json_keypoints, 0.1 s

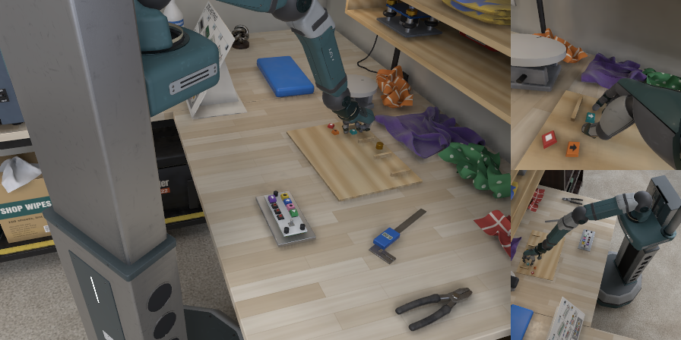R 735 -112 23, 31 33 -89, 73 -69 0, 19, tips 15 23 125, 15 71 126, 7 43 74. Base. Camera -430 -616 761, 64 49 -59, 62 -79 2
{"arm": {"points": [697.7, -151.7, 130.0, 720.8, -98.3, 23.3, 749.3, -125.2, 23.1], "thumb": [15.0, 22.7, 124.5], "index": [14.7, 70.7, 125.5], "middle": [6.7, 43.0, 73.7]}, "base": [0.0, 0.0, 0.000]}

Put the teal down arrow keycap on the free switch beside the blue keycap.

{"arm": {"points": [697.7, -151.9, 129.5, 721.1, -99.1, 22.6, 748.5, -125.1, 22.5], "thumb": [15.1, 25.7, 124.5], "index": [14.7, 67.6, 125.5], "middle": [6.7, 43.1, 73.9]}}
